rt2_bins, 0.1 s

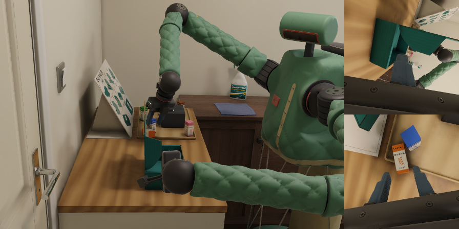R 691 -100 88, 21 -34 -92, -95 -29 -11, 44. L 765 375 123, -8 -93 -37, -3 -37 93, 0. Camera 1033 1337 647, -27 -90 -33, -96 27 4

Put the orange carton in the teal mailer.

0 128 128 128 128 128 128 153 128 128 128 128 128 128 255
